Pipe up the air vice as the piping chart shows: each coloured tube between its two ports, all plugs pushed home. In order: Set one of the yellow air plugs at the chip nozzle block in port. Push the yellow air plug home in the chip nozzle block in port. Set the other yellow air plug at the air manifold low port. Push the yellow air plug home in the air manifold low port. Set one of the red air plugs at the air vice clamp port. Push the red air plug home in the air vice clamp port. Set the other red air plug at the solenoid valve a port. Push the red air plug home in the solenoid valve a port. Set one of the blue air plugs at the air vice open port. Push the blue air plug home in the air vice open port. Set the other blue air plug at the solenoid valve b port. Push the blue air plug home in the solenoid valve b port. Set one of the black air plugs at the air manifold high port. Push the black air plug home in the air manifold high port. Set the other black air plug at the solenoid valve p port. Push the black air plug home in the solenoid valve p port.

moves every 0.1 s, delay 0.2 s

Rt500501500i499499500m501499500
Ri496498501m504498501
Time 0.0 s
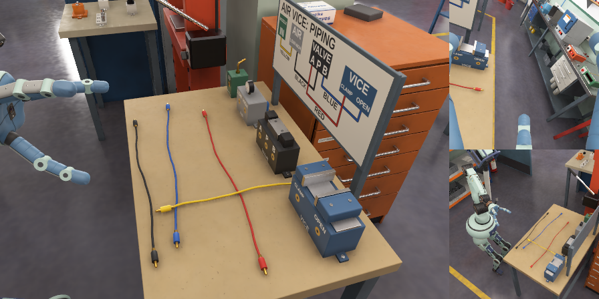C540 R453563345599515502502502400142t500418647i571541647m429541647e310524353

Rt500520506i482490506m518490506
Rt500526507i482490505m518490505
Rt500526506i482490504m518490504
Rt500530501i482490502m518490502
Rt500533497i482490501m518490501
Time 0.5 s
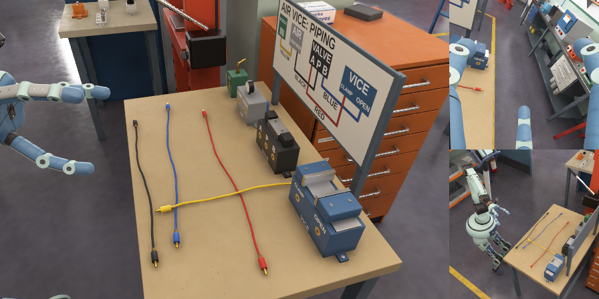C540 R453563345599515502502502400110t500439653i555532652m445532652e310524353

Rt500533494i482489500m518489500
Rt500532489i486492498m514492498
Rt500530486i490494498m510494498
Rt500527482i493496497m507496497
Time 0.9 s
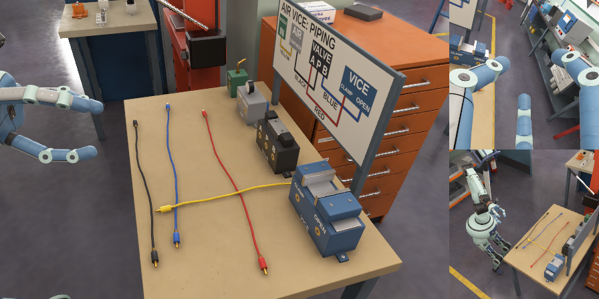C540 R453563344599515502502502400053t500478650i535520653m465520653e310524353

Rt500524479i494496497m506496497
Rt500521478i495497497m505497497
Rt500517481i495497497m505497497
R500502500t500513480
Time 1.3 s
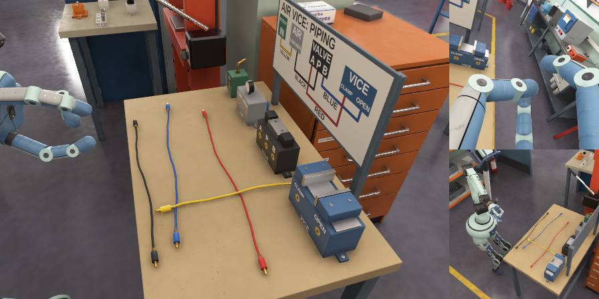C540 R453563345599515502502502400030t500509631i526515650m474515650e310524353

R500508500t500507489e500507500
R500514500t500502494e500514500
R499519500t500500497e500519500
R499523500t500499497e502519500
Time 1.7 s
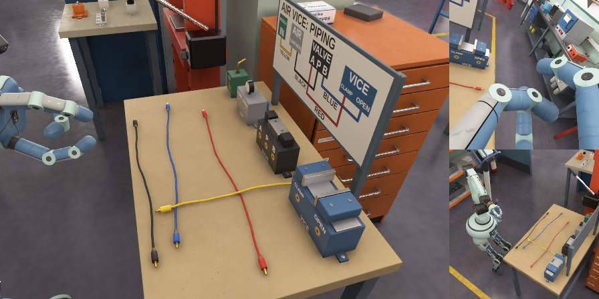C540 R453566345599515502502502400036t500528607i522512647m478512647e310525353

R501526500t500500496e503519500
R501523500t500500496e502519500
R500521500t500500496e501519501
R500520500e500519501
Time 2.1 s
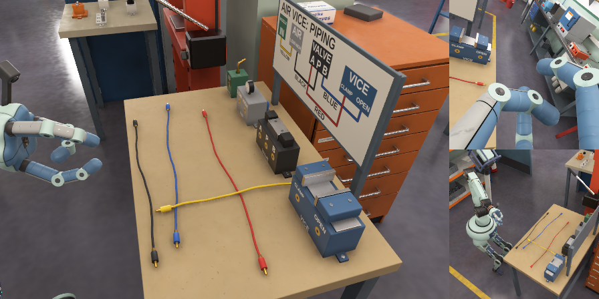C540 R453575344599515502502502400035t500527603i521512647m479512647e311533353

R500519500e500519501
R501520500e500519502
R501521501t500500501e501520502
R500521501e500522503
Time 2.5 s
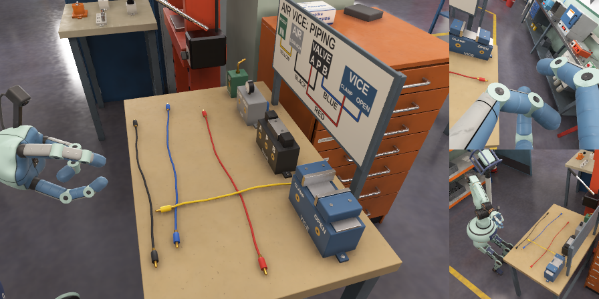C540 R453585344599515502502502400035t500527599i521512647m479512647e312541353

R500520500t500501502e499522505
R500521500t500501502e500523506
R500518500t500501502e498525507
R499512500e496525509
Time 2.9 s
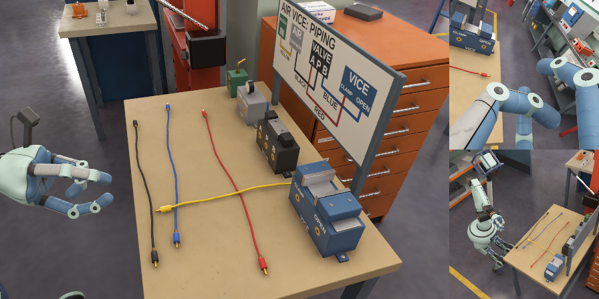C540 R453593345599515502502502400035t500528600i521512647m479512647e312551355

Re497515506
hold
hold
R500501499
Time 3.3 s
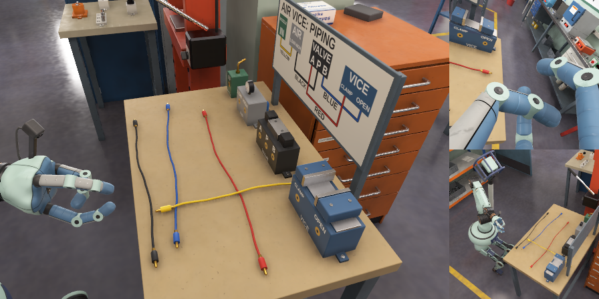C540 R453599345599515502502502400036t500529602i521512647m479512647e311560358

hold
hold
R504501498496500501500
R509501496490500503500
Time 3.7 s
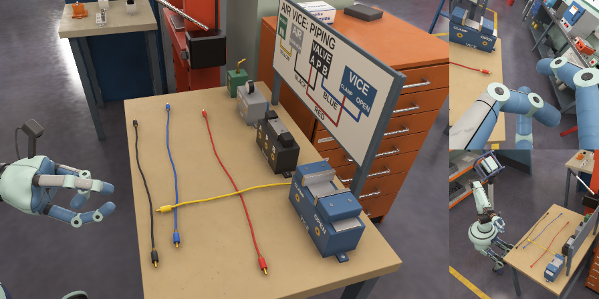C540 R453599344599515502502502400036t500529602i521512647m479512647e311560358

R515501495484501506500
R519502493479500508500
R520503493477499510500
R521504493475498511500
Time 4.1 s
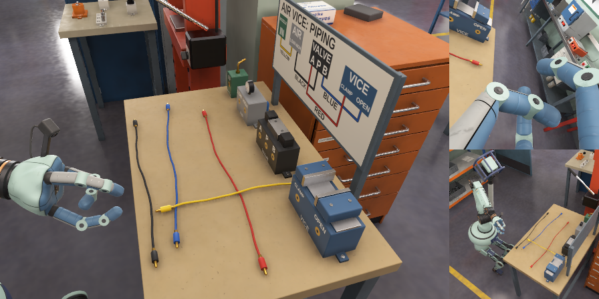C540 R458599343598521498502484401036t500529602i521512647m479512647e314558357

R520504495475497511500
R519505496476496511500
R518506496477495512500
R517507497477494513500
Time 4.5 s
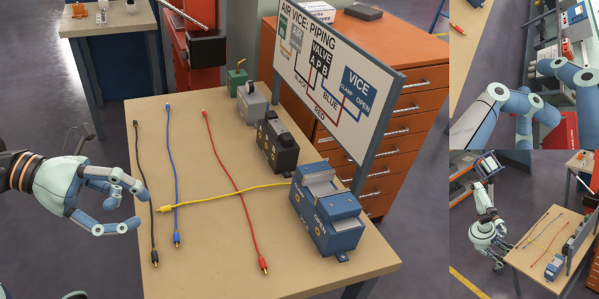C540 R467602340593535492511450414036t500529602i521512647m479512647e324555354

R516508500478492513500
R515509501479490514500
R514509502479489514500
R514510503480488514500
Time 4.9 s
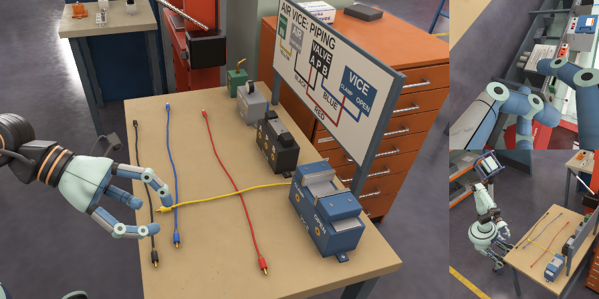C540 R474605339586549486531428438036t500529602i521512647m479512647e335553352

R513510504480487515500
R511511505481486515500
R510511507482485515500
R510511508483484515500
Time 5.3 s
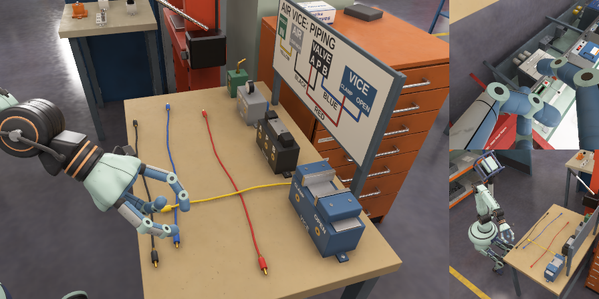C540 R479610340578561484554423466036t500529602i521512647m479512647e346552351

R509512508484483515500
R508512509485483515500
R506511510486482514500
R506512511487481514500
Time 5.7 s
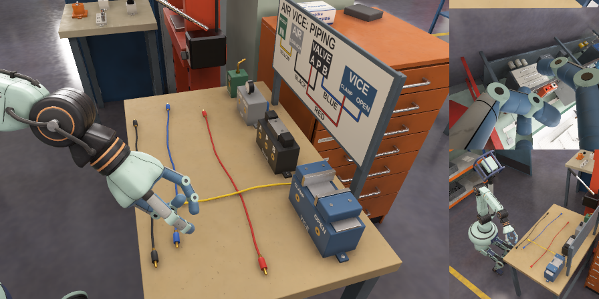C540 R484616344564575484576436506036t500529603i521512647m479512647e357552351

R505512512488480515500
R504512513489479515500
R503512513490479514500
R502512513491478514500
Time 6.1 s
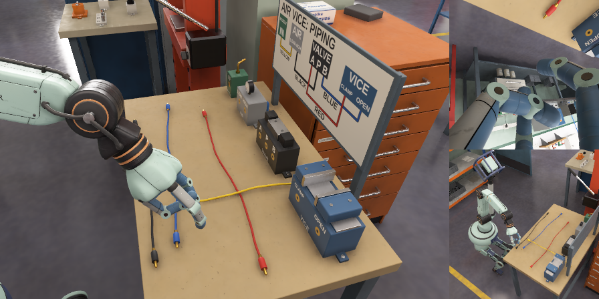C540 R486621349551585485581458541036t500529602i521512647m479512647e367554351

R501512514492477514500
R501512515492477514500
R500512515493477514500
R499511515495477514500
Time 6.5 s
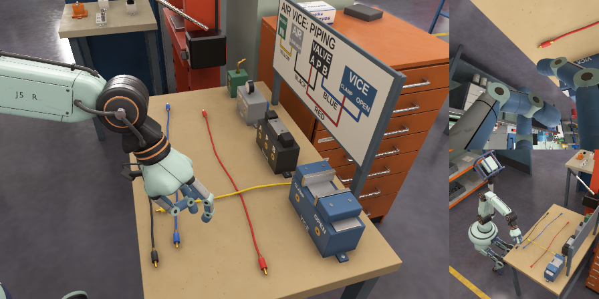C540 R486627355537592488568482571036t500529602i521512647m479512647e376557352

R498511515496476514500
R498511516496476513500
R498510516497476512500
R497510515498476512500
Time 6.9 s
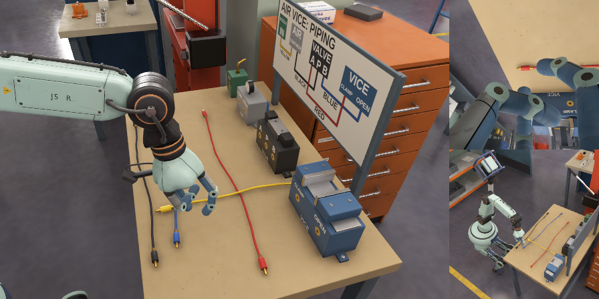C540 R485631361523597490544499590036t500529602i521512647m479512647e385561354

R496510515500476513500
R495509516500475513500
R495509516501475512500
R494509516502475512500
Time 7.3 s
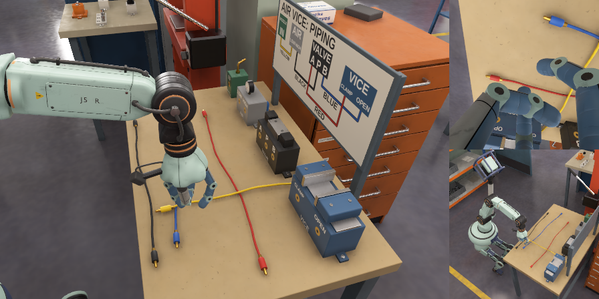C540 R483636368507599492508507599036t500529602i521512647m479512647e394565356

R494509516503475512500
R494509516504475512500
R493508515504475512500
R493508515505475511500
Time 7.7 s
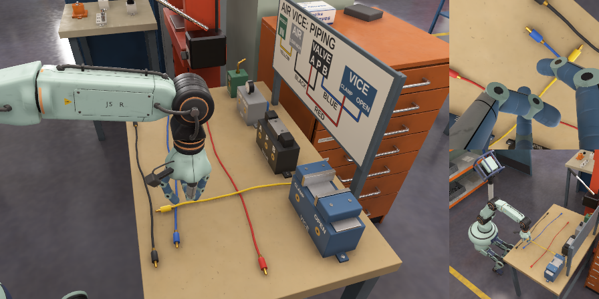C540 R480640375492599494468503595036t500529602i521512647m479512647e401571359

R492508515506476511500
R492508514507476512500
R492508514507476512500
R492508514508476511500
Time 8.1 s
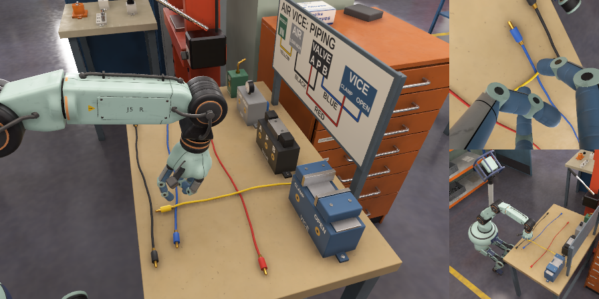C540 R476643382477597495436489576036t500529602i521512647m479512647e407576362

R491507514509476511500
R491507513510477511500
R491509513511477512500
R491510512511477512500
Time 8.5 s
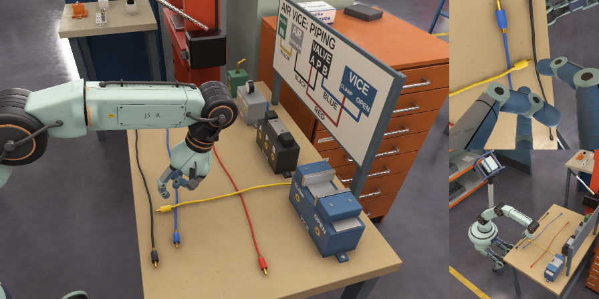C540 R471647389461592495415466540036t500529603i521512647m479512647e413583365

R491510511510479511500
R491511510510481509500
R493512508509486507500
R495513505506491506500
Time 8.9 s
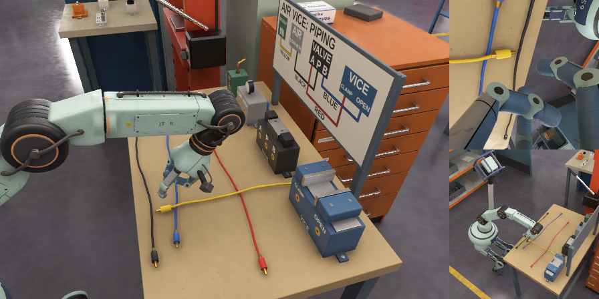C540 R468650394449586493414450508036t500529602i521512647m479512647e418590369

R498510503503495503500
R499504501501498501500
hold
hold
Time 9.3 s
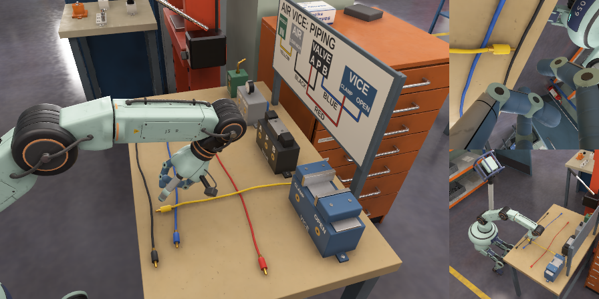C540 R465655396443582492419443489036t500529602i521512647m479512647e420594371

R501509502500499500500
R500519505500498500500
R500526507500497500500
R500529507500496500500
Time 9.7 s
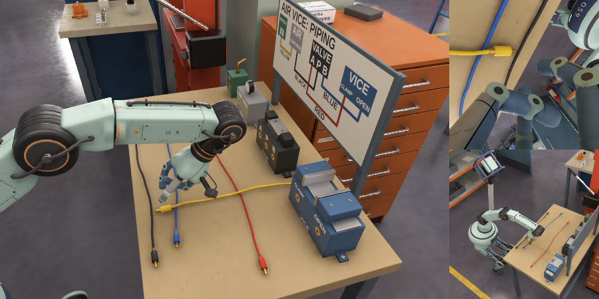C540 R465657396443582492419443489036t500529602i521512647m479512647e420595371

R499529506500496500500
R499526504500497499500
R500519502
R500513501
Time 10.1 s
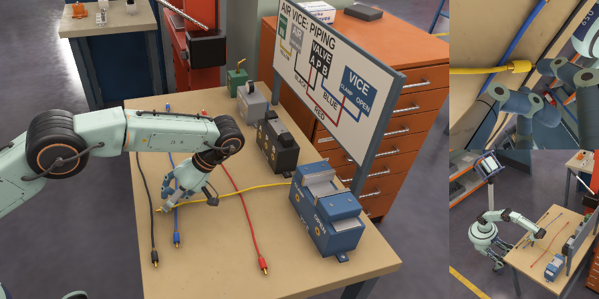C540 R465670400443582488420442484036t500529602i521512647m479512647e422600374

R500506500
R500502500
hold
hold
